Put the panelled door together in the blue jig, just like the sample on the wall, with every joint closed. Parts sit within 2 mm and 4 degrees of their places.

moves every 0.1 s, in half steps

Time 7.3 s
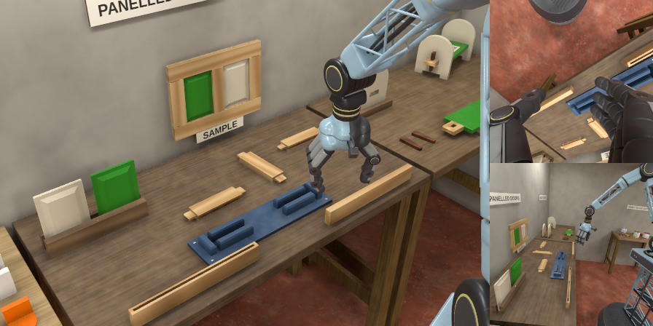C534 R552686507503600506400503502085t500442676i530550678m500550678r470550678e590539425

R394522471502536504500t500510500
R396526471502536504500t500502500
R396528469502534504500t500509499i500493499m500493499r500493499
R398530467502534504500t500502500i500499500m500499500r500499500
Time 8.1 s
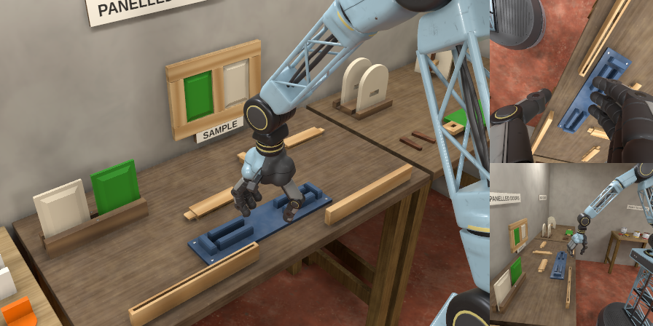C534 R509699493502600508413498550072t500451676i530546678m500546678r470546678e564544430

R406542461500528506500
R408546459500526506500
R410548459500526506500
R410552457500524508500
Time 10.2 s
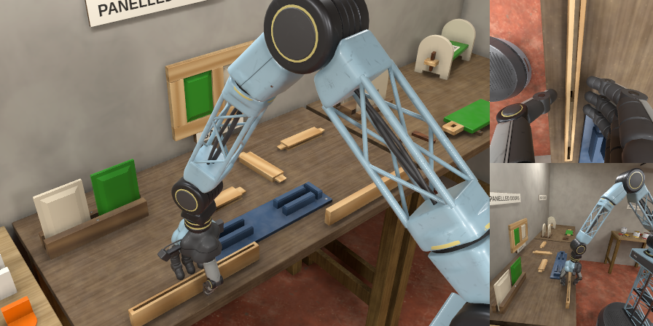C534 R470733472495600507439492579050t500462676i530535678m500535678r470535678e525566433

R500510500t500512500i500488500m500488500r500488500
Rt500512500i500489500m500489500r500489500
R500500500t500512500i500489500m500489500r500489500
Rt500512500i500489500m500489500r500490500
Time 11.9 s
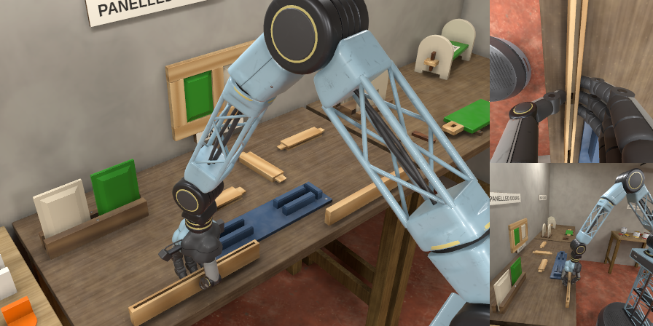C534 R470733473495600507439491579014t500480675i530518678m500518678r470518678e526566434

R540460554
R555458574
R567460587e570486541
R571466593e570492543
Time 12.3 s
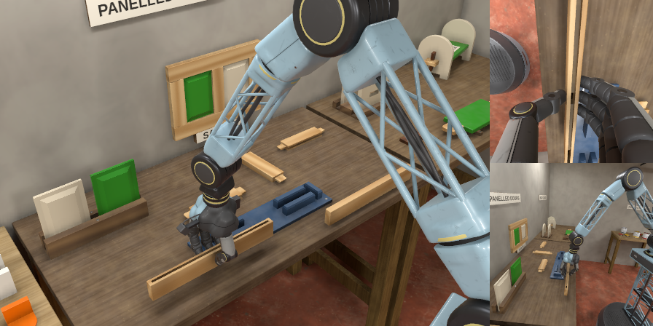C534 R481725487495600507439491579014t500480675i530518678m500518678r470518678e537562439

R569468595e566496541
R567472595e560502539
R565476595e556508539
R565488599e550518544
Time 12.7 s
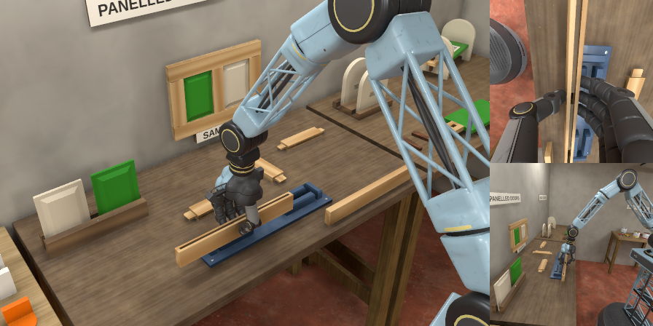C534 R495719507494600506439491579014t500480675i530518678m500518678r470518678e551562448

R563498601e544526548
R559506597e538532550
R553510590e534532546
R541508570e524528534
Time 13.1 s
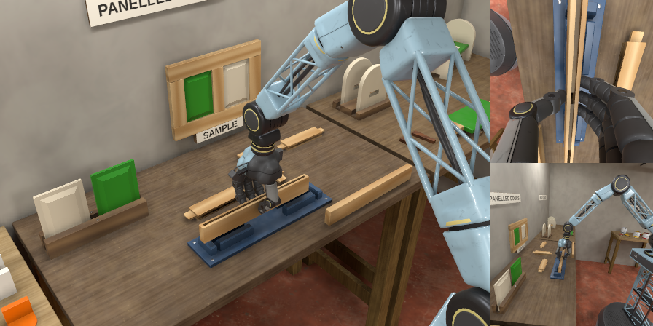C534 R507720528494600506439492579014t500480675i530518678m500518678r470518678e560568458

R526506546e516518522
R512502522
hold
hold
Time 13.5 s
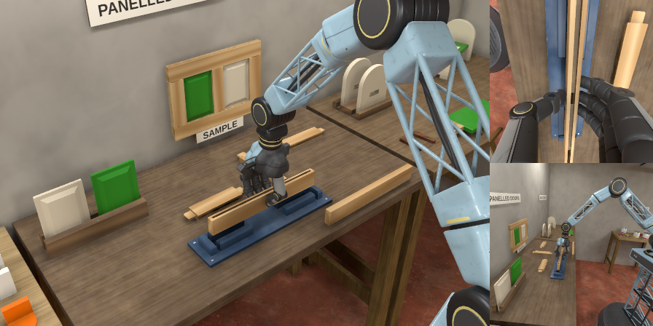C534 R511721534494600506439492579014t500480675i530518678m500518678r470518678e562571461

hold
R500504498502500500500
R500512500
R498520500
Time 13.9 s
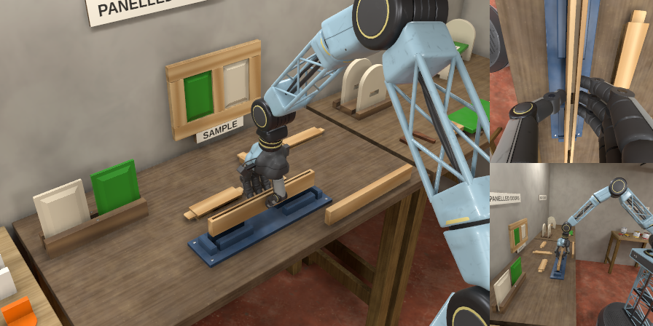C534 R511722534494600507439491579014t500480675i530518678m500518678r470518678e561571461

R498526500
R500528498
R500526498
R500526498
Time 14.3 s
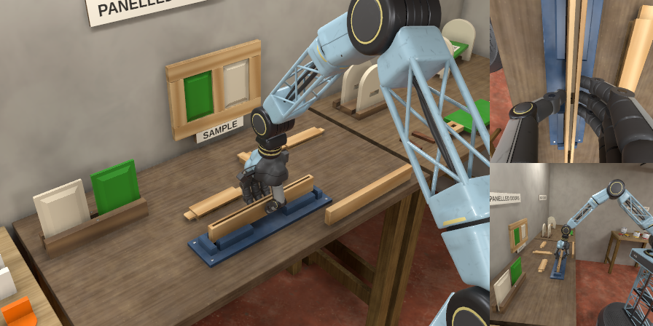C534 R510728534494600507439491579014t500480675i530518678m500518678r470518678e560574463

R500526498
R500520500
R502512500
hold
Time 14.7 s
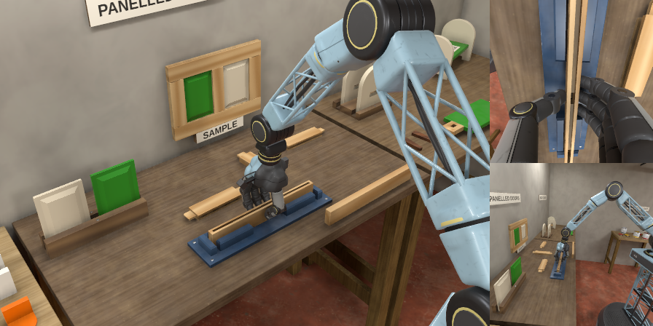C534 R510732534494600507439491579014t500480675i530518678m500518678r470518678e559577465

hold
Rt500515494i500491497m500491497r500490497
Rt500505498i500497499m500497499r500497499
R500500498t500499500i500501500m500501500r500501500
hold
Rt500499500i500501500m500501500r500501500
R500500500t500499500
Rt500497500i500503500m500502500r500502500
R500496500t500498500i500501500
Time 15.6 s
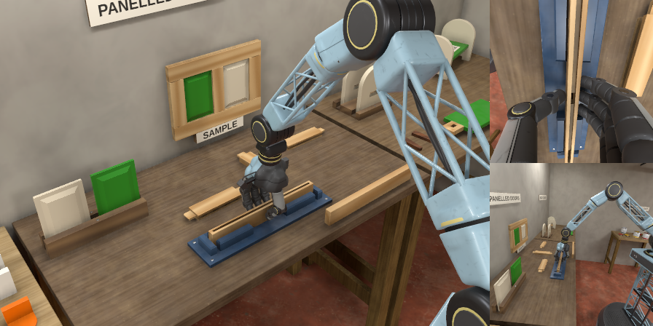C534 R510732534494600507439491579019t500478675i530521678m500521678r470521678e559577465

R500486500t500495500i500505500m500505500r500505500
R500472502500498500500t500492501i500508500m500508500r500508500
R498454512498494500500t500488501i500511500m500511500r500511500
R496444526498490500500t500487501i500512500m500512500r500512500
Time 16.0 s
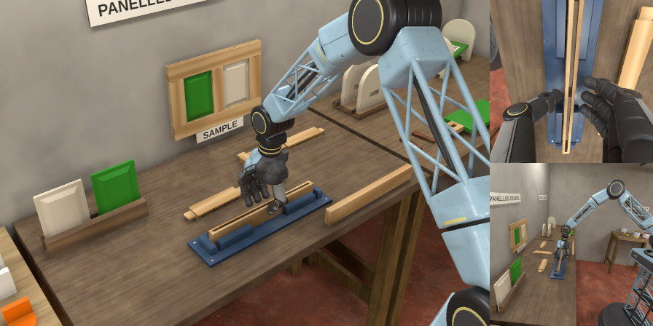C534 R510727535494600507438491578034t500470676i530528678m500528678r470528678e561574464

R494452548498486498500t500488500i500511500m500511500r500511500
R491468562496480496500
R487490568496480496500
R485506568496480498500
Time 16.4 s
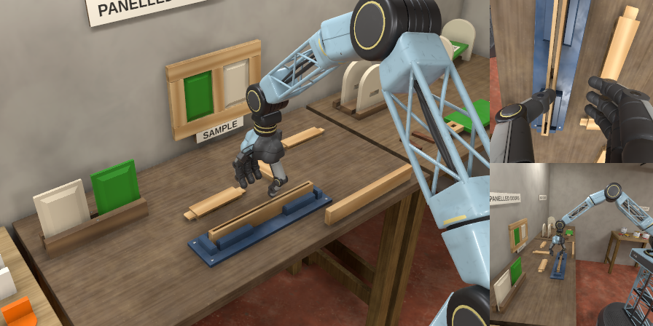C534 R508720548496600503427495568056t500459676i530539678m500539678r470539678e563579468

R483514566498482498500m500501500
R481516566500484498500
R481518562500488498500
R483516558500490498500
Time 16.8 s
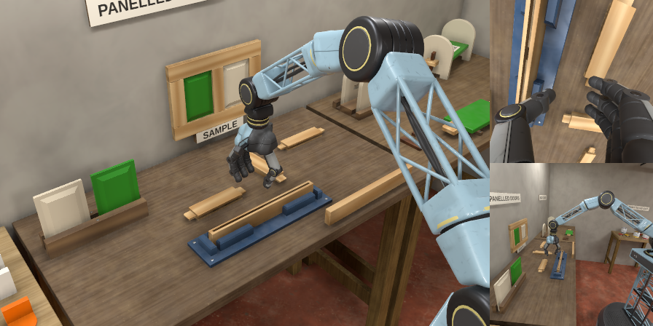C534 R504723562497600501420497560057t500459676i530539678m500539678r470539678e560593476

R482514554500490498500
R482510552500492498500
R482508550500494498500
R482506548
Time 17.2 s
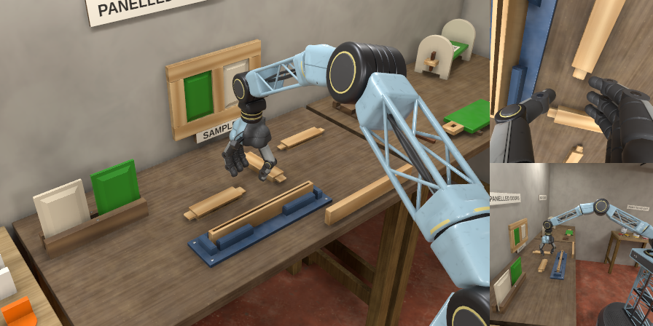C534 R501725572498600500417499556057t500459676i530539678m500539678r470539678e556606481

R484506544502498500500
R488504538
R492502528
R494500518
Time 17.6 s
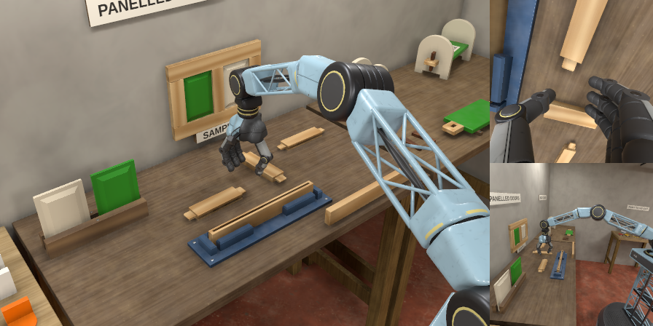C534 R499726580499600500417499555057t500459676i530539678m500539678r470539678e553617484

hold
R498498502
hold
hold
B501500499
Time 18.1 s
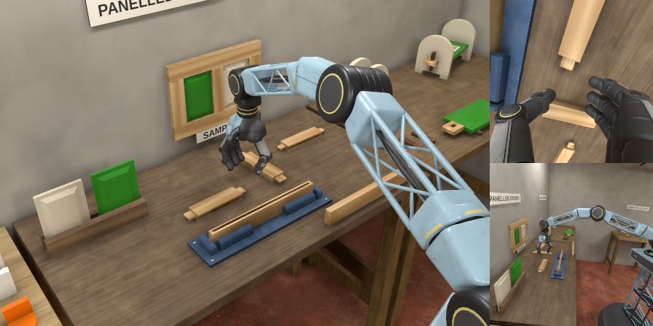C534 R498726581499600501416498555057t500459676i530539678m500539678r470539678e552619484

B508500492
B521500479
R502504504 B536499465
B548498454
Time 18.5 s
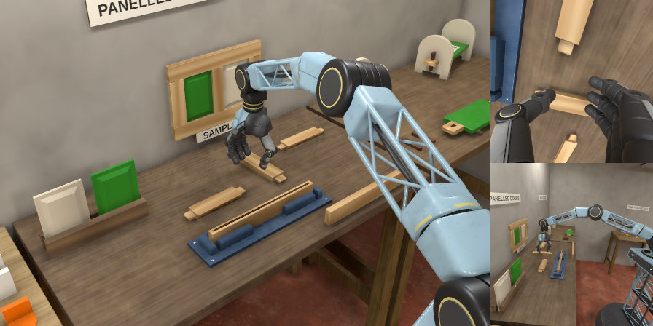C534 R505726591499600501420498559057t500459676i530539678m500539678r470539678e553619492

R504502502 B556497446
B561497442
R502500502 B562497441
B560497443
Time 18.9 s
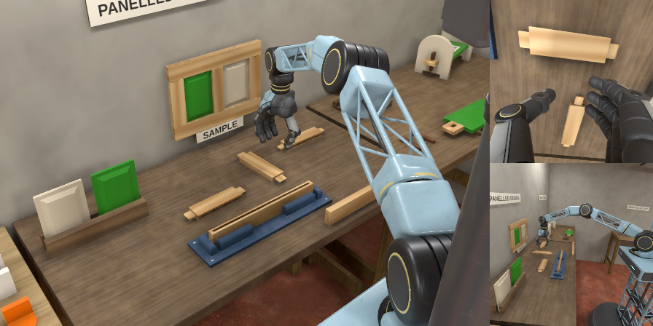C534 R527726622499600501430498572057t500459676i530539678m500539678r470539678e558619516

B554497448
B544498458
R498498498 B531499471
R496496496 B516499485
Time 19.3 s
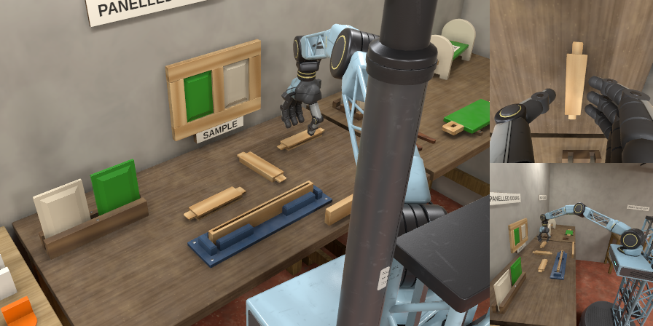C534 R547726643499600501440498580057t500459676i530539678m500539678r470539678e565619533

R494496496
hold
hold
hold
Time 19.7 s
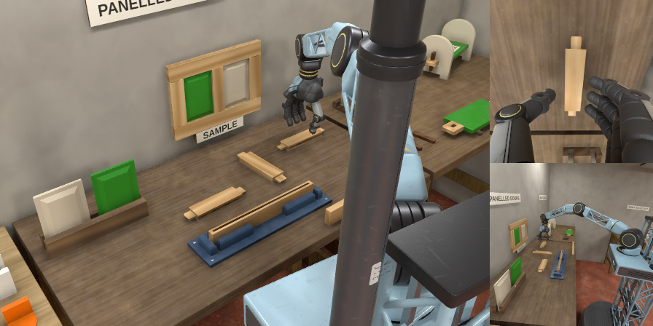C534 R548726644499600501441498581057t500459676i530539678m500539678r470539678e565619534

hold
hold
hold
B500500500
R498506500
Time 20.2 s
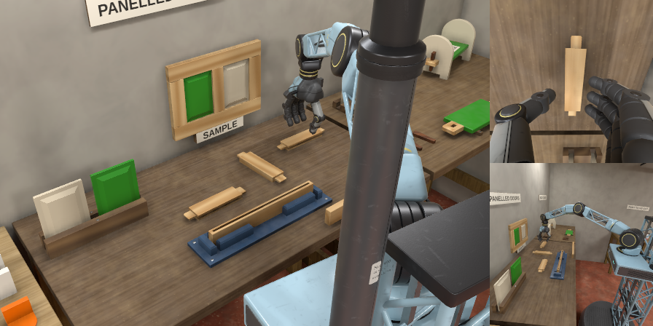C534 R548726644499600501441498581057t500459676i530539678m500539678r470539678e565619534

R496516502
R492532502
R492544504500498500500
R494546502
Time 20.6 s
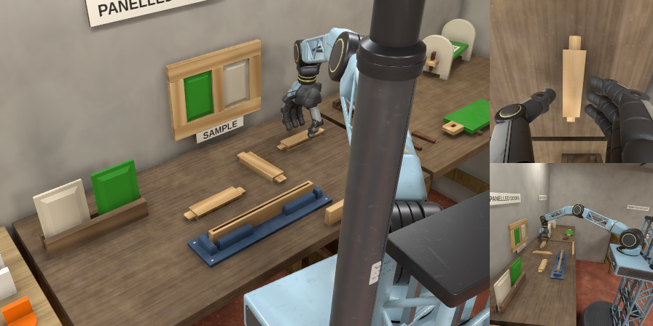C534 R547732644499600501440498580057t500459676i530539678m500539678r470539678e564623535

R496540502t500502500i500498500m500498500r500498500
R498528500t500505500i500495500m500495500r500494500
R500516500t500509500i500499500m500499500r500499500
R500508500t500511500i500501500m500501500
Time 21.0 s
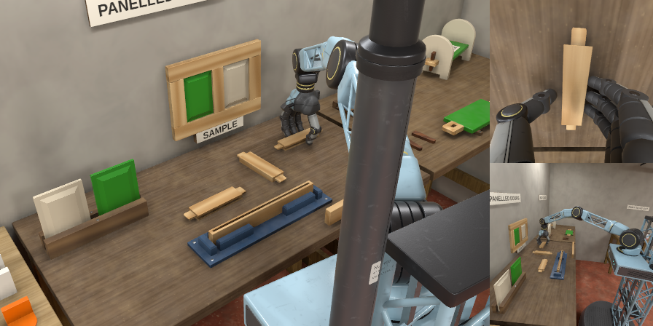C534 R546738644499600501440498580051t500462676i530537678m500537678r470536678e563628536

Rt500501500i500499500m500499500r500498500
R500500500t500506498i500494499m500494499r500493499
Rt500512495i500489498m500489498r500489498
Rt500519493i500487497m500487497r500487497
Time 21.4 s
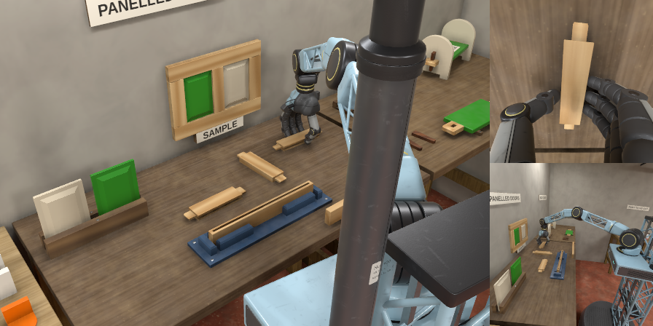C534 R546739644499600501440498580041t500469675i530534678m500533678r470532678e563628536

hold
Rt500519494i500486497m500487497r500487497
R500490498
R498484498502502500500
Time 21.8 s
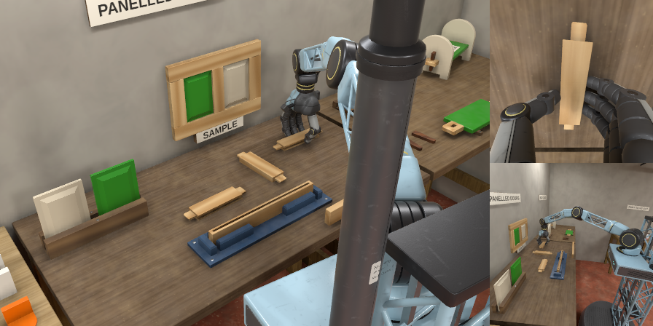C534 R546738644499600501440498580038t500470674i530532677m500531677r470530677e563628536

R492476498506506502500
R486476496510510502500
R482478496514514504500
R478486492516518504500
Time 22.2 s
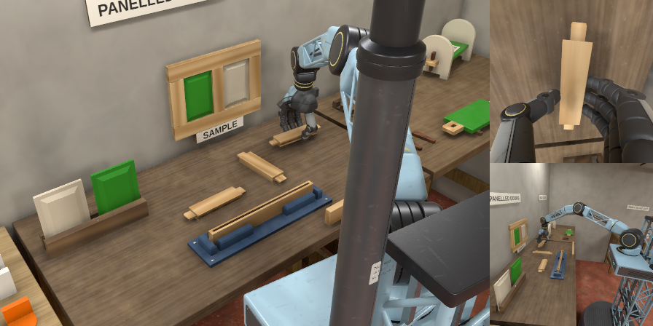C534 R543734644497599510447490584038t500470674i530532677m500531677r470530677e564618534

R476488490516520506500
R472486488518520506500
R470484488520522508500
R466486484520522510500
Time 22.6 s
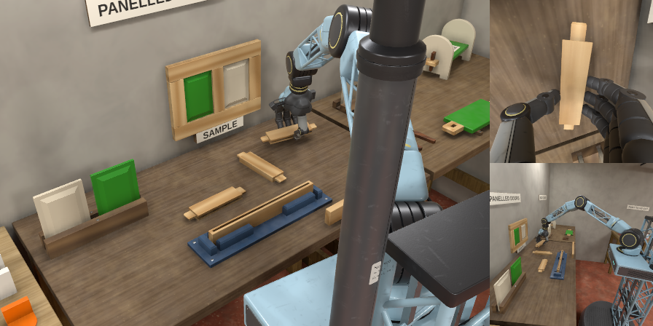C534 R537731642495597524462476589038t500470674i530532677m500531677r470530677e562604529

R464486482520524512500
R464484480520524514500
R462482476520526516500
R460482472522526518500
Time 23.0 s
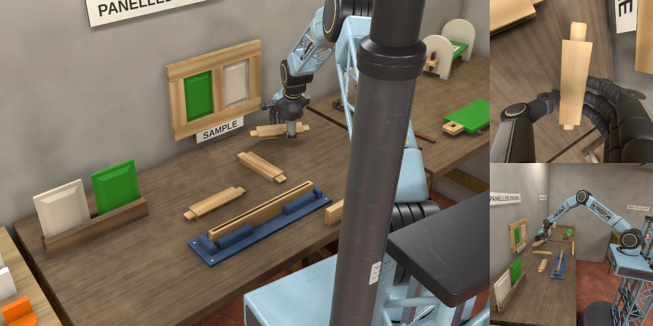C534 R530728639492593537479462590038t500470674i530532677m500531677r470530677e557592524

R456484468522526522500
R454484464520526524500
R454482460520528526500
R452480456520526528500
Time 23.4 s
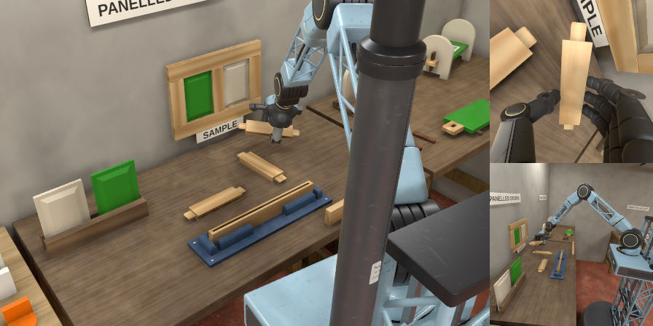C534 R519724630485582555508445583038t500470674i530532677m500531677r470530677e550582517

R452480448520526532500
R456482444520526536500
R453482440520524540500
R451482434518522542500e536486494
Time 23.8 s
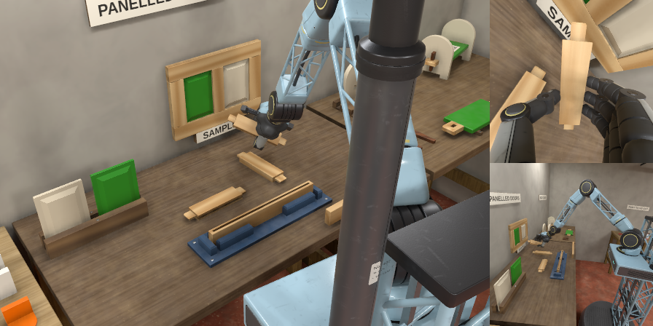C534 R509720619477568570538440571038t500470674i530532677m500531677r470530677e550576513

R455478428518518546500e546492498
R455478420518516548500e558504505
R459478412516512552500e568516513
R463478406516510554500e572528521
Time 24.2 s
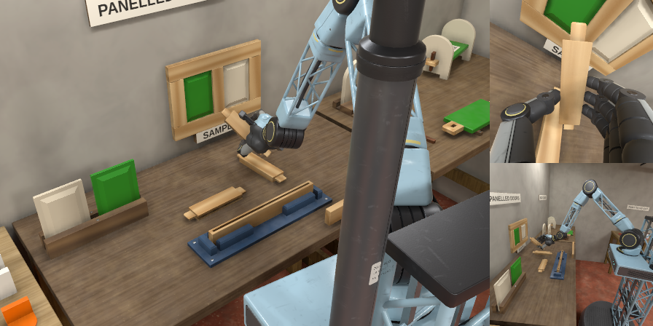C534 R500714602465549580565451558038t500470674i530532677m500531677r470530677e560575513

R469476400517504556500e576540527
R475474394515500558500
R483474390515496558500
R491474390515492556500
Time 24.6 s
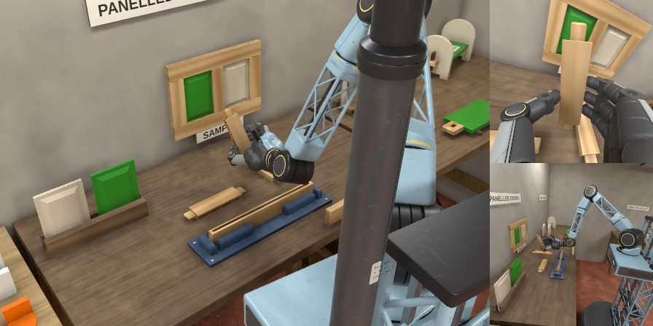C534 R495708579452524584581475553038t500470674i530532677m500531677r470530677e575583518

R499476394512488552500
R505476402512486546500
R505482424510486534500
R504490450506490524500
